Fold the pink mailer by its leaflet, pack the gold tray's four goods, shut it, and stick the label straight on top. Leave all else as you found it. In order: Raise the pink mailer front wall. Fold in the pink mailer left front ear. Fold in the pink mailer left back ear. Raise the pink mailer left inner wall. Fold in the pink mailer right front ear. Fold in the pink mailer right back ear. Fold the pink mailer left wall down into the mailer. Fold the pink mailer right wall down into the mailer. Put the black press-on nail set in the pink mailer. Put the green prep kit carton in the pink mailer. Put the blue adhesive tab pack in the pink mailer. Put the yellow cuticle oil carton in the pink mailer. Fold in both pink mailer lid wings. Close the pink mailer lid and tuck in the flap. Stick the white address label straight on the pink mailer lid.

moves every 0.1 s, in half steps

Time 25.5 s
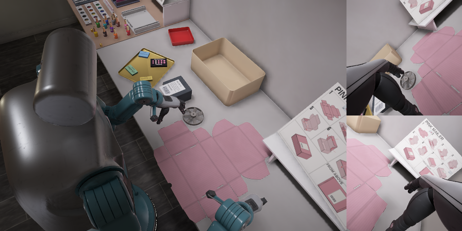C555 R559711303500600500587500549096t515488623i521606624m504606625e495697244 L499714400500600500413500451096t515512623i521394624m504394625e429718399

hold
hold
B498498499
B496496499
B495495499
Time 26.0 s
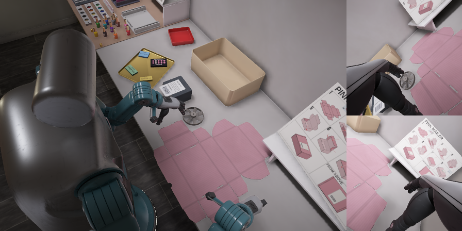C555 R558711301500600500587500549096t515488623i521606624m504606625e495697243 L498714398500600500413500451096t515512623i521394624m504394625e429718398

B494495498
B494494498
B494494498
B494494498
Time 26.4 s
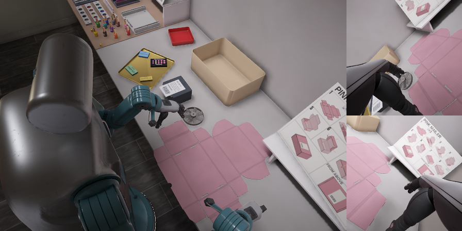C555 R557711297500600500588500548096t515488623i521606624m504606625e493697239 L498714395500600500413500451096t515512623i521394624m504394625e428718394

B495495499
B496496499
hold
hold
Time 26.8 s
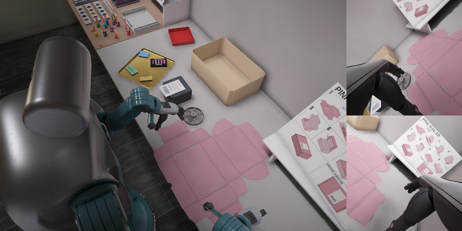C555 R556711294500600500588500548096t515488623i521606624m504606625e492697236 L497714392500600500412500452096t515512623i521394624m504394625e428718392

hold
hold
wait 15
Li499500500m500510500
Li497500500m500534493
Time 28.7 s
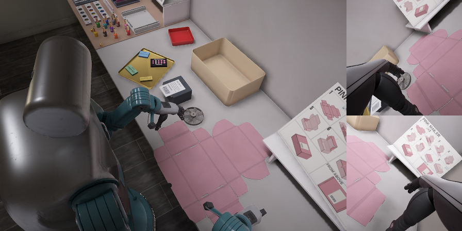C555 R556711295500600500588500548096t515488623i521606624m504606625e492697236 L497714392500600500412500452096t515512623i521394624m504396625e428718392

Li495500500m501555471
Li495500500m502550457
Lm502529460
Lm501509478
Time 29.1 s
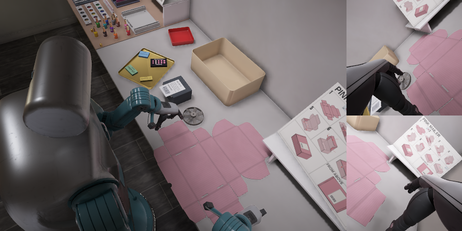C555 R556711295500600500588500548096t515488623i521606624m504606625e492697236 L497714392500600500412500452072t515512623i516395624m506454586e428718392

Lm500503492
Lm500500495
hold
hold
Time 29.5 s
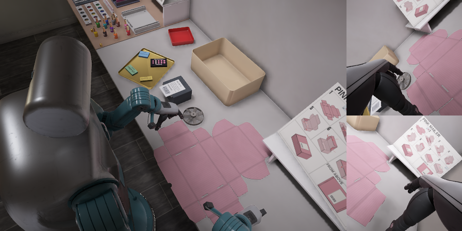C555 R556711295500600500588500548096t515488623i521606624m504606625e492697236 L497714392500600500412500452072t515512623i515395624m506456576e428718392

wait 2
Ri499500500m500495500
Ri497500500m500471496
Ri495500500m501446477
Ri495500500m502446460
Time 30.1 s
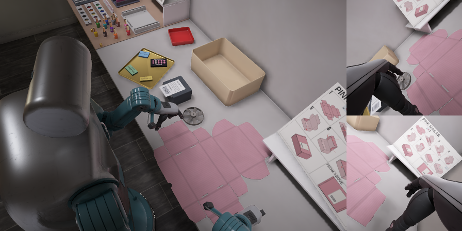C555 R556711295500600500588500548094t515488623i519606624m504589624e492697236 L497714392500600500412500452072t515512623i515395624m506456575e428718392

Rm502467454
hold
Rm500499488
Rm500499496
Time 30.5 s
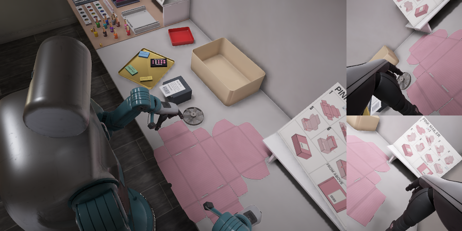C555 R556711295500600500588500548072t515488623i515605624m506544576e492697236 L497714392500600500412500452072t515512623i515395624m506456575e428718392

hold
hold
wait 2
R494504526499488498500 L499506489499502498500t500498501i500506502
R487508555499476498500 L499512478499504498500t500493502i500513502e489504509
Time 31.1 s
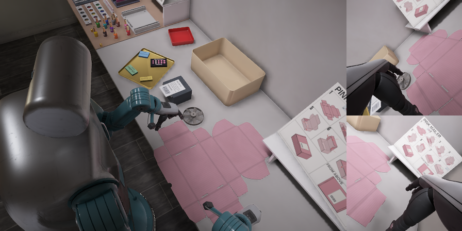C555 R556711297500600500586500551071t515488623i515605624m506543574e493697237 L497714391501600500412500452071t515512623i515395624m506456575e427719391

R485512572499468498500 L497518470496506497500t500488501i500516498e486504517
R484512578501464497500 L498522464496508497500t500488501i500512496e481506506
R482514579500464496500 L497526458495510496500t500490500i500509490
R483514576500464496500 L496528452494510497500i500510484
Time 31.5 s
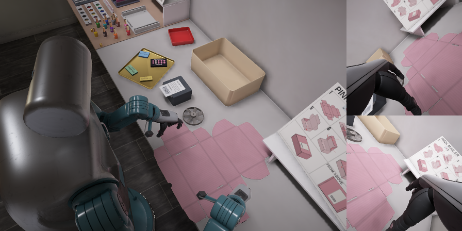C555 R552714313503600499571499571071t515488623i515605624m506543574e498698242 L497719383503600498410501457050t515499626i515414621m506456575e423720393

R484516573499462498500 L494530453494510497500i500509487
R486518570499462498500 L497532454495512496500t500500497i500503492
R486518565501464497500 L498534455494512494500t500496494i500501498
R487518562501464497500 L496534456493512495500t500490486
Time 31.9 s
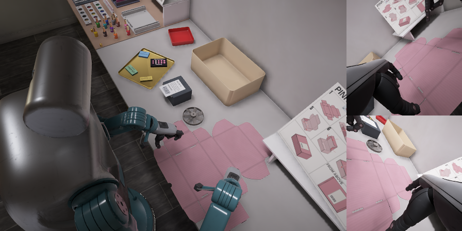C555 R550717326505600499551499586071t515488623i515605624m506543574e504700250 L496725374505600494407502464042t515496624i516422608m506456575e416722390

R487520558500464496500 L494534457493514495500t501488483
R489524554500464496500 L497536458493514495500t501488495i501506499m500501498e476504518
R489524550501464497500 L498538460493512495500t499505504i500501500m500500499e484502532
R489526550499464498500 L497538463494512494500t500501499e483500523
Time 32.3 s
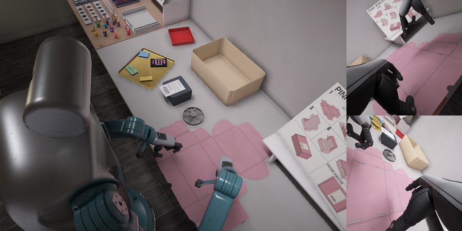C555 R547723340508600501523498597071t515488623i515605624m506543574e507701258 L496733364508599488404505474027t516483614i516425607m506456574e411722393

R489534550498464497500 L496542463495510496500t499497496i500503499
R488542552500464496500 L497544465496508497500t501485493i502511496m500500497
R488552552501464497500 L498546471496508497500t500500495i500498500m500500501
R491560549499464498500 L498548476495508496500t500503497m500500501
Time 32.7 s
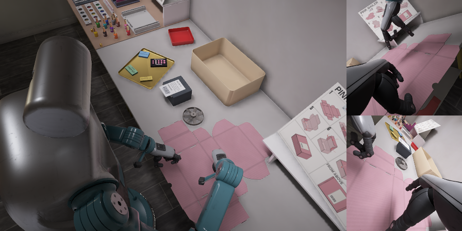C555 R544732351510600502495498600071t515488623i515605624m506543574e509703267 L495743356510598484402506481018t516477608i517431605m506456572e407723393

R494566538498464497500 L498546485495508496500
R494570526500466496500 L498540492496508497500
R495566512501470497500 L500532496496506497500
R497556504501474497500 L502524499
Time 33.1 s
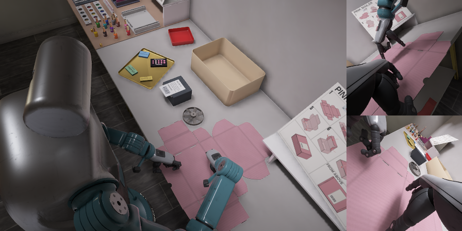C555 R543746358511599504470500596071t515488623i515605624m506543574e510704274 L495752354511598481401508486029t516483607i516423608m506456574e403723395

R500534500499484498500
L498504501
hold
L500500500
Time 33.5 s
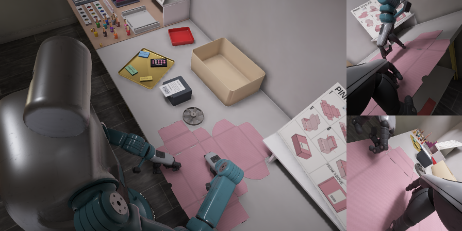C555 R543751358511599504464500593071t515488623i515605624m506543574e510704276 L495753354511597481401509486029t516483607i516423608m506456574e403723395

hold
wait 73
R500502500
R500508500
R500512500
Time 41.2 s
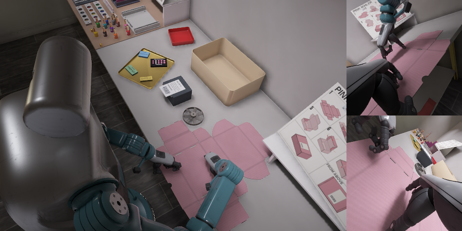C555 R543751358511599504464500593071t515488623i515605624m506543574e510704276 L495753354511597481401509486029t516483607i516423608m506456574e403723395

R500512500
R500512500
R498512501
R498512501
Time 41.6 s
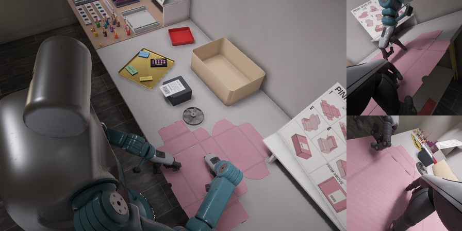C555 R543754358511599504464500593071t515488623i515605624m506543574e509705276 L495753354511597481401509486029t516483607i516423608m506456574e403723395

R500512500
R500514500
R500500500
hold
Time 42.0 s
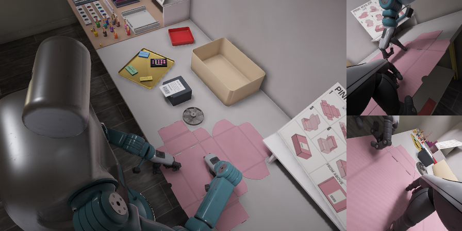C555 R543754358511599505464500593072t515487623i515605624m506543574e509705276 L495753354511597481401509486029t516483607i516423608m506456574e403723395

hold
Rt500502501
hold
hold
hold
